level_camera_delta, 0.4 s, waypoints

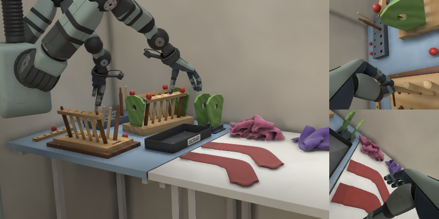R 53 277 1586, 0 100 0, 87 0 49, 81, tips 13 -10 103, 18 89 104, 3 90 105, -11 90 102. L -282 369 1876, -24 95 -18, 8 -17 -98, 2, tips 13 -30 105, 19 -40 105, 6 -49 106, -8 -36 47. Base. Camera 531, -1 21 98, 100 4 0

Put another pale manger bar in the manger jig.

R500500501500501500500 L498510498501500500498t499490497i500498501m499508496r500500500 B500500500
